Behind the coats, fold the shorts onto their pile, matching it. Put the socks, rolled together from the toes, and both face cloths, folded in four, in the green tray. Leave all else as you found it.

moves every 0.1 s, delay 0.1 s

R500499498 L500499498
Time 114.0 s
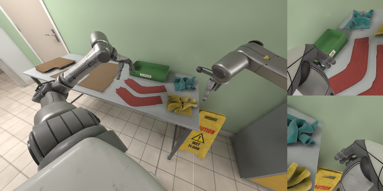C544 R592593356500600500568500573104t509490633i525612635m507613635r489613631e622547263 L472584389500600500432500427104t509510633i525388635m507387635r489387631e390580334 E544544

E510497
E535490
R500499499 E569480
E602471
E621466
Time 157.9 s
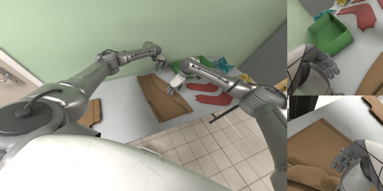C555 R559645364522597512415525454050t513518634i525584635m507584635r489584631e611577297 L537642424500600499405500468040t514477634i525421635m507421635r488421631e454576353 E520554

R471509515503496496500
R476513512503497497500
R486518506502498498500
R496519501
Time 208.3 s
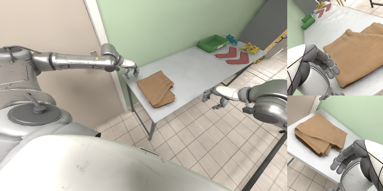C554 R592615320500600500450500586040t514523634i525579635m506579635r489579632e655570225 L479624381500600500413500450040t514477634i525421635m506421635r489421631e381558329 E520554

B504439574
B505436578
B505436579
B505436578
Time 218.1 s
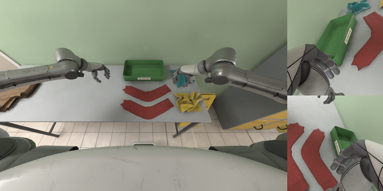C557 R555615346500600500416500554040t514523634i525579635m506579635r489579632e647568281 L434623362500600500426499433040t514477634i525421635m506421635r489421631e355556283 E500557

R495507494500485500500 L522505482500517500500
R494509494500484500500 L522507482500517500500
R494511494500484500500 L522509482500517500500
R494512494500485500500 L521510483500517500500
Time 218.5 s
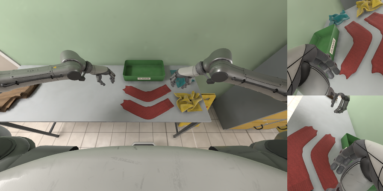C557 R553618344500600500406501535040t514523634i525579635m506579635r489579632e646568283 L443626355499600500412499452040t514477634i525421635m506421635r489421631e357558286 E500557

R494514494500485500500 L521511484500517500500
R494515494500485500500 L520511484500517500500
R495515495500485500500 L520511485499517500500
R495516495500484500500 L519512485499517500500
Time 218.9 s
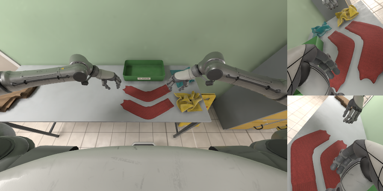C557 R550624342501600500401501513040t514523634i525579635m506579635r489579632e643571287 L451631349499600501403499475040t514477634i525421635m506421635r489421631e361561292 E500557

R494516495500484500500 L518512486500517500500
R494516495500485500500 L517512487500517499500
R495516494500485501500 L516512488500517499500
R495516495500485501500 L516512488500517499500
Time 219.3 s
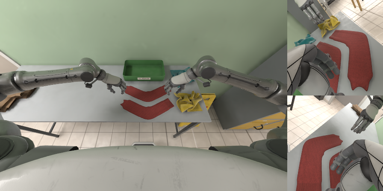C557 R548631340500600500400500491040t514523634i525579635m506579635r489579632e640576290 L459636343500600500400500500040t514477634i525421635m506421635r489421631e365566297 E500557

R494520495500485501500 L517514487499517499500
R494526495500485501500 L517517487499517499500
R494534495499486501500 L518523487500517499500e519515517
R494540495499487500500 L517528487500515499500e520519515
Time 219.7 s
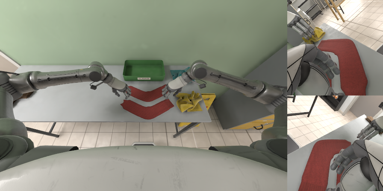C557 R546641338498600500405498469040t514523634i525579635m506579635r489579632e635582294 L466643339501600500403501524040t514477634i525421635m506421635r489421631e371571303 E500557

R495538496500492500500 L512531491500510500500
R498533497501496500500 L505530495500505500500
R500523498 L501524497
R500516498 L500517498
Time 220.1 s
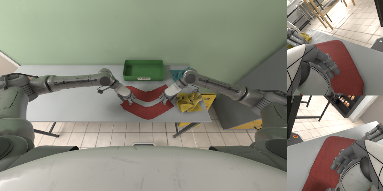C557 R544656337498600499409498459040t514523634i525579635m506579635r489579632e631590294 L470656336501600499407502537040t514477634i525421635m506421635r489421631e376579305 E500557

R500507499 L500509500
hold
R500499500 L499500499
hold
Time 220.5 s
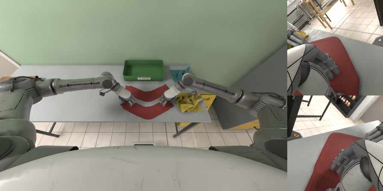C557 R544659337498600499409498460040t514523634i525579635m506579635r489579632e630591294 L470659336502600499407502537040t514477634i525421635m506421635r489421631e377581305 E500557

hold
R499500499
R499501499 L500501500
R500502499 L500502500
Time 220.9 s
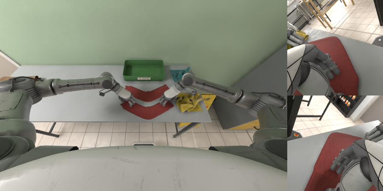C557 R544660337498600499408498460040t514523634i525579635m506579635r489579632e630591294 L470659336502600500407502536040t514477634i525421635m506421635r489421631e377581305 E500557

R500502499 L500502499
R500502499
R500502499 L500500499
R500502499 L500501499
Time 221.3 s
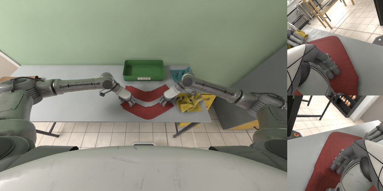C557 R544661337498600499408498460040t514523634i525579635m506579635r489579632e630592294 L470660336502600500407502536040t514477634i525421635m506421635r489421631e377581305 E500557

L500502499
L500503499
hold
R500502499
L500502499
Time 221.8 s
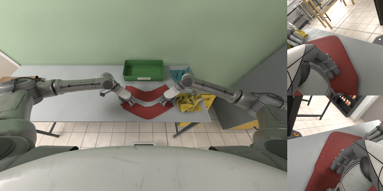C557 R544661338499600500408499460040t514523634i525579635m506579635r489579632e630592294 L470661336501600500407501536040t514477634i525422635m506421635r489421631e377582305 E500557

L500501499
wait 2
R500502499t501504500i500498500m500497500r500496500 L501501499t501497500i500503500m500503500r500504500
R498502498t501505500i500496500m500496500r500494500 L502501498t501495500i500504500m500505500r500505500
R497502498t501505500m500496500r500494500 L503501498i500504500r500505500
R497502497t501505500i500496500m500496500r500494500 L503501497t501496500i500504500m500505500r500505500
R497502497t501505500i500496500m500496500r500494500 L504501497t501496500i500504500m500505500r500505500
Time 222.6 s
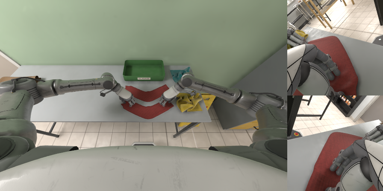C557 R543661337499600500408499460033t514526634i525575635m506575635r489573632e629592295 L471661336501600500407501536032t515474634i525426635m506426635r489427631e378582305 E500557

R496502497m500496500r500494500 L504501497t501496500i500504500m500505500r500505500
R496502497t501505500i500496500m500496500r500494500 L503501497t501496500i500504500m500505500r500505500
R496501497t501505500i500496500m500496500r500494500 L503501498t501496500i500504500m500505500r500505500
R496502497t501505500m500496500r500494499 L503501498t501496500i500504500m500505500r500505500
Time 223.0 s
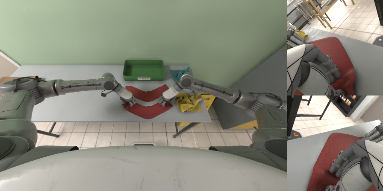C557 R542661337499600500408499460025t515529634i525571635m506570635r489566632e629592295 L472661335501600500407501536023t515470634i525431635m506432635r489432631e378582306 E500557

R496502497t501505500i500496500m500496500r500494499 L504501497t501496500i500504500m500505500r500505500
R497502497t501505500m500496500r500494500 L504502497t501496500i500504500m500505500r500506500
R497502497t501505500i500497500m500496500 L503501497t501495500i500503500m500505500r500506500
R496502497t501505500i500496500m500496500r500495500 L503501497i500503500m500505500r500506500
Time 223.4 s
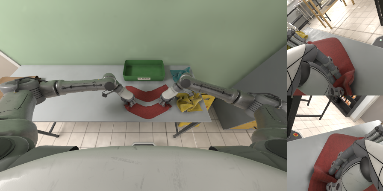C557 R541661336499600500408499460014t516535634i525565635m506565635r489557631e628593295 L474661335501600500407501536011t516466634i525437635m506439635r489440632e379583306 E500557

R496502497t501505500m500496500r500495500 L503502498t501495500i500503500m500505500r500506500
R497502497t501505500i500496500m500496500 L503502498t501495500i500503501m500505500r500506500
Rt501505500i500496500m500496500 Lt501495500i500503501m500505500
Rt501506500i500496500m500495500 L501501498t501495500i500504500m500505500
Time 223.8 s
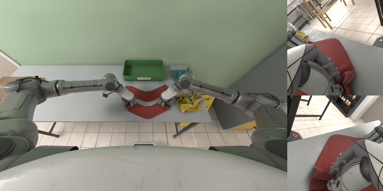C557 R540661336498600500408499460005t517540635i525561635m506560635r489552632e628593295 L475661334501600500407501536001t517461635i525442635m506445635r489448632e379583307 E500557

Rt501506500i500496500m500495500 Lt501494500i500505500
Rt500502499i500495500m500495500 Lt500498499i500505499
Ri500494500m500493499 Lt501494499i500502499
Ri499493499m500498499 Lt502482494i498508497m499506497
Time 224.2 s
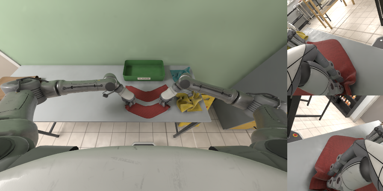C557 R539660335498600500409498460001t517540635i525558636m507557636r489552632e628593295 L475660334501600500407501536000t516462635i525447635m507447636r489449632e379583307 E500557

Rt501511497i499495498m500497498 Lt504469488i497512494m499509495
R501502500t503524492i497490495m499494496 Lt505462482i496517491m499512493
Rt504535485i496485492m499490495 Lt505462483i495516492
Rt505538483i496483491m499489494 Lt505463483
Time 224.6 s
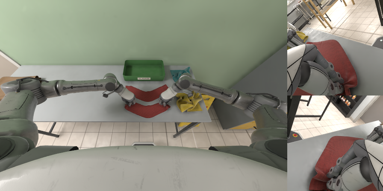C557 R539660335498600500409498460000t517540635i525555636m506556636r489552632e628593295 L475661334501600500407501536000t517459635i524446635m505447636r489449632e379583307 E500557

Rt505537483 Lt505465483
R500502499t504535483 Lt504465483
Rt504535483 Lt504465483
R500501499t504535483 L500501499t504465483
R500499499t504534483 L500498500t504465483
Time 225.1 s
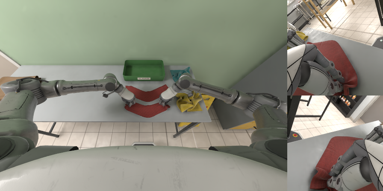C557 R539660335498600500409498460000t517543635i522558636m506557636r489552632e628593295 L475661334502600500407502536000t517458635i527447635m505447636r489449632e379583307 E500557

R500495500t504534483 L500495500t504465483
R500490501500501499500t504534483 L500490501t504465483
R500486502t504534483 L500485501500500501500t504465483
R500482503t504534483 L500482503t504465483
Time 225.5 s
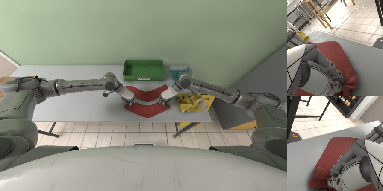C557 R539658336499600499408499460000t517543635i522558636m506557636r489552632e629592295 L475658334501600500407502536000t517458635i527447635m505447636r489449632e379581307 E500557

R500480504500500499500t504534483 L500480504t504465483
R500479506t504534483 L500479507t504465483
R500479508t504534483 L500479508t504465483
R500480510t504534483 L500481510t504465483
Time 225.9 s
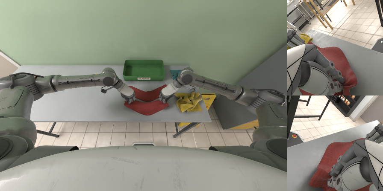C557 R539651338500600499408500460000t517543635i522558636m506557636r489552632e629588298 L475651337501600500407501536000t517458635i527447635m505447636r489449632e379578308 E500557

R499483512t504534483 L500482512t504465483
R500488516t504534483 L500487515t504465483
R500493519t504534483 L500493518t504465483
R500496520t504534483 L500497521t504465483
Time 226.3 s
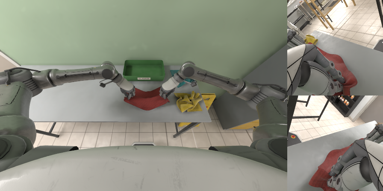C557 R539644344500600499408500460000t517543635i522558636m506557636r489552632e627585302 L475644343501600499407501536000t517458635i527447635m505447636r489449632e380574311 E500557

R499498520t504534483 L500499520t504465483
R499499518t504534483 L500499518t504465483
R500500514t504534483 L500499514t504465483
R500499510t504534483 L499499510t504465483
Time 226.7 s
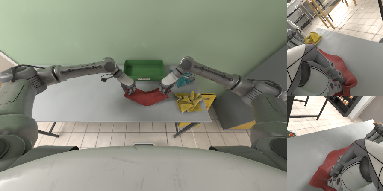C557 R539644352500600499408499460000t517543635i522558636m506557636r489552632e623585306 L475643351501600499407501536000t517458635i527447635m505447636r489449632e384574314 E500557

R500499506t504534483 L499499506t504465483
R500499502t504534483 L500499503t504465483
Rt504534483 Lt504465483
Rt504534483 Lt504465483
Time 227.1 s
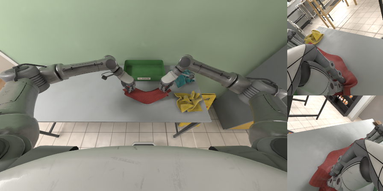C557 R539643355500600499408500460000t517543635i522558636m506557636r489552632e622585307 L475643354501600499407501536000t517458635i527447635m505447636r489449632e385574315 E500557

Rt504534483 L500500499t504465483
Rt504534483 Lt504465483
R500500500t504534483 Lt504465483
R500501502t504534483 L500501502t504465483
R499502504t504534483 L500503504t504465483
R499505507t504534483 L499505507501501501500t504465483e508500506
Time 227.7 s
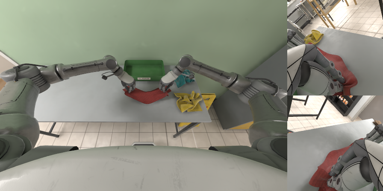C557 R539644356500600499408500460000t517543635i522558636m506557636r489552632e622585308 L475644355501600499407501536000t517458635i527447635m505447636r489449632e385575315 E500557

R499507510501500500500t504534483 L499507510t504465483
R499509513t504534483 L500509513t504465483
R500511514t504534483 L500512514t504465483
R500513514t504534483 L500513514t504465483
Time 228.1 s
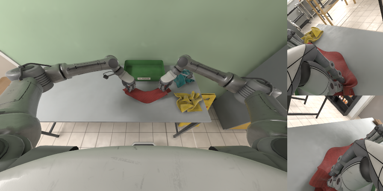C557 R539648360500600500408500460000t517543635i522558636m506557636r489552632e618587310 L475648359500600500407500537000t517458635i527447635m505447636r489449632e389576317 E500557

R499514514501500499500t504534483 L499514513t504465483
R500514513t504534483 L500515512t504465483
R500514511t504534483 L500515512t504465483
R500513509t504534483 L500513510t504465483
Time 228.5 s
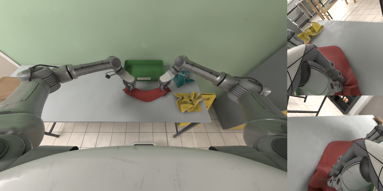C557 R539654366500600500408500460000t517543635i522558636m506557636r489552632e613589312 L475654365500600500407500537000t517458635i527447635m505447636r489449632e394580319 E500557

R500511507t504534483 L499511507t504465483
R500508505t504534483 L500508504t504465483
R500506503t504534483 L500505503t504465483
Rt504534483 L500502501t504465483
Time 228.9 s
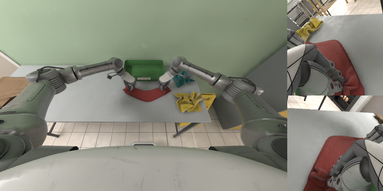C557 R539658369500600500408500460000t517543635i522558636m506557636r489552632e610591313 L475658368500600500407500537000t517458635i527447635m505447636r489449632e396582319 E500557

Rt504534483 Lt504465483
Rt504534483 Lt504465483
Rt504534483 Lt504465483
Rt504534483 Lt504465483
Rt504534483 Lt504465483
Rt504534483 L499499500t504465483
Rt504534483 Lt504465483
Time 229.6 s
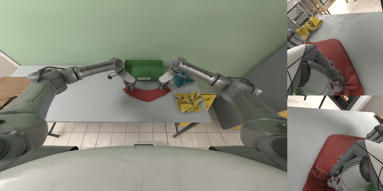C557 R539659370501600500408501460000t517543635i522558636m506557636r489552632e610591313 L475659369500600500407500537000t517458635i527447635m505447636r489449632e397582320 E500557

Rt504534483 Lt504465483
Rt504534483 Lt504465483
Rt504534483 Lt504465483
Rt504534483 Lt504465483
Rt504534483 Lt504465483
Rt504534483 Lt504465483
Rt504534483 Lt504465483
Rt504534483 Lt504465483
Rt504534483 Lt504465483
Rt504534483 Lt504465483
Rt504534483 Lt504465483
Rt504534483 Lt504465483
Rt504534483 Lt504465483
Rt504534483 Lt504465483
Rt504534483 Lt504465483
Rt504534483 Lt504465483
Rt504534483 Lt504465483
Rt504534483 Lt504465483
Rt504534483 Lt504465483
Rt504534483 Lt504465483
Rt504534483 Lt504465483
Rt504534483 Lt504465483
Rt504534483 Lt504465483
Rt504534483 Lt504465483
Rt504534483 Lt504465483
Rt504534483 Lt504465483
Rt504534483 Lt504465483
Rt504534483 Lt504465483
Rt504534483 Lt504465483
Rt504534483 Lt504465483
Rt504534483 Lt504465483
Rt504534483 Lt504465483
Rt504534483 Lt504465483
Rt504534483 Lt504465483
Rt504534483 Lt504465483
Rt504534483 Lt504465483
Rt504534483 Lt504465483
Rt504534483 Lt504465483
Rt504534483 Lt504465483
Rt504534483 Lt504465483
Rt504534483 Lt504465483
Rt504534483 Lt504465483
Rt504534483 Lt504465483
Rt504534483 Lt504465483
Rt504534483 Lt504465483
Rt504534483 Lt504465483
Rt504534483 Lt504465483
Rt504534483 Lt504465483
Rt504534483 Lt504465483
Rt504534483 Lt504465483
Rt504531486i499481492m500491495r500502500 L500500499t504469485i494514493m501509494r500498500
R500500499t501512494i502497497m500503498r500512501 Lt501487494i497500498m501495498r500492500
Rt497488499i501514500m500519501r500522501 L499500499t497512500i499482501m501483501r500476501
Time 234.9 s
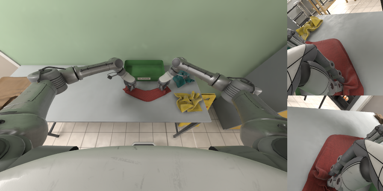C557 R539659370501600501408501460000t517544634i526558636m507558636r489556632e610591313 L474659369500600500407500537000t517456634i527444636m506445636r489446632e397582320 E500557

R501501499t496477500i500521500m500523501r500523500 L498500499t496524500i499477500m500472501r500473500
R502500500t496474501i499521500m500518500r500514499 L497500500t496526501i499479500m500479500r500481500
R503500501t498486500i500511499r500509499 L497500500t498513500r500492499
R504499501t499496500i500503499 L496500501t500503500
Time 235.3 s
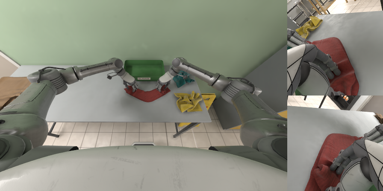C557 R540660370501600500408501460044t514520634i525581635m506581636r489579632e610591313 L473660369500600500407500537044t514480634i525420635m506419635r489420632e396582319 E500557

R505499501m500500499 L495499501
R506499501t500501500m500499500 L494499501m500501500
R505499501 L494499501
R505499501 L494499501
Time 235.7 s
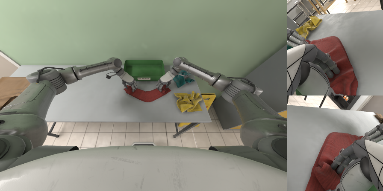C557 R542660371501600500408501460044t514520634i525581635m506581635r489581631e610591313 L471660370500600500407500537044t514480634i525419635m506419635r489419631e396582319 E500557

R505499502 L494499501
R506499502 L494499501
R505498501 L494498501
R505497501 L495497501
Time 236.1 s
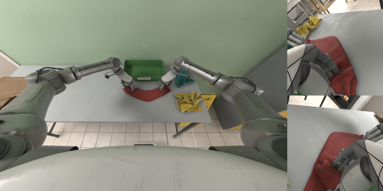C557 R544659372501600501408501460044t514521634i525581635m506581635r489581631e611591313 L469660371500600500407500537044t514480634i525419635m506420635r489419631e395582318 E500557

R504495501 L495495501
R504492501 L496492501e500493503
R503487500 L497487501
R502481500e503489504 L498482500
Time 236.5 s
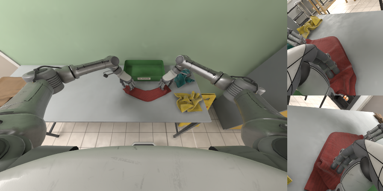C557 R546657373501600500408501460044t514521634i525581635m506581635r489581631e611590313 L467657372500600500407500537044t514480634i525419635m506420635r489419631e394581319 E500557

R501476499e504486504 L499477499
R500475499 L499475499
R500477499 L500477499
R500484499 L500484498
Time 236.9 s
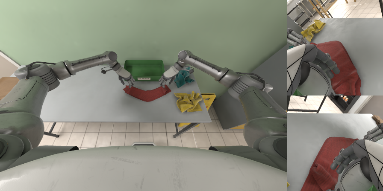C557 R546647373501600501408501460044t514521634i525581635m506581635r489581631e615584314 L467648372500600500407500537044t514480634i525419635m506420635r489419631e391575319 E500557

R500492499 L500491499
R500497499
L500499499
hold
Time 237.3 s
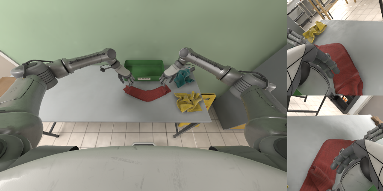C557 R546645373501600501408501460044t514521634i525581635m506581635r489581631e615583314 L467646372500600500407500537044t514480634i525419635m506420635r489419631e391574319 E500557

Rt500502500i500503501m500501500
Rt503519500i501517500m500512502r500504501
Rt508548493i502541493m500541501r499518502
Rt513568477i503560477m499562490r496548493
Rt513562467i503552472m498558480r493563478
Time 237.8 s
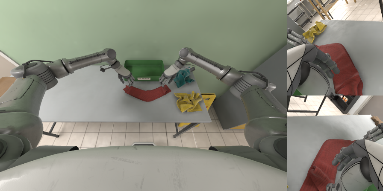C557 R546645373501600500408501460042t519554632i527613632m507611639r488595633e615583314 L467646372500600500407500537044t514480634i525419635m506420635r489419631e391574319 E500557

Rt508535476i501528480m498540476r494546478
Rt503512490i500509491r497523482
Rt501504496m500509491r499509491
Rt501504496i500502497
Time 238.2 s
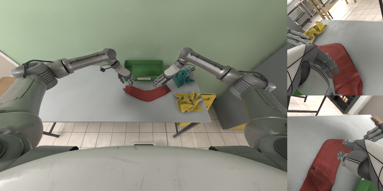C557 R546645373501600500408501460041t529601605i528653607m504663613r481653609e615583314 L467646372500600500407500537044t514480634i525419635m506420635r489419631e391574319 E500557

L501500499t500501500i500499500m500499500r500499500
L503502499500501500500
L505506499500502499500r500499500
L507509500500502499500
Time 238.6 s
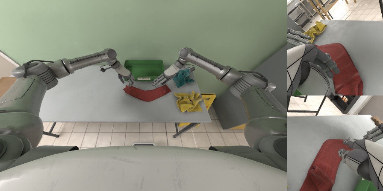C557 R546645373501600501408501460039t530605601i529655605m505665610r481657606e615583314 L468646372500600500408500538045t514480634i525418635m506419635r489418631e392575320 E500557

L507513500500502499500
L505518499500502499500
L502520499500502499500
L501518499
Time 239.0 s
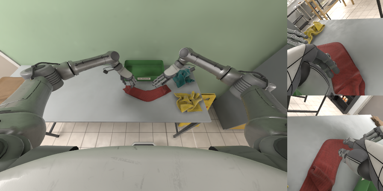C557 R546645373501600501408501460039t530605601i529655605m505665610r481657606e615583314 L470653372502600499409502541045t513480634i525418635m506419635r489418631e396580320 E500557

L500514499
L500511499
L500507499
hold
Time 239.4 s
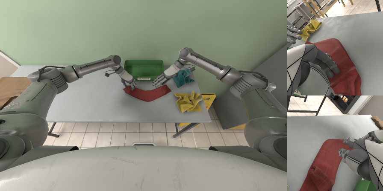C557 R546645373501600501408501460039t530605601i529655605m505665610r481657606e615583314 L470659372502600499409502542045t513480634i525418635m506419635r489418631e398583320 E500557

hold
hold
hold
L500500499
hold
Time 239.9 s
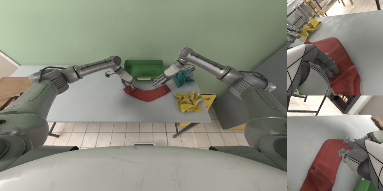C557 R546645373501600500408501460039t530605601i529655605m505665610r481657606e615583314 L470659372502600500409502541045t513480634i525418635m506419635r489418631e398583320 E500557

hold
L500500499
hold
hold
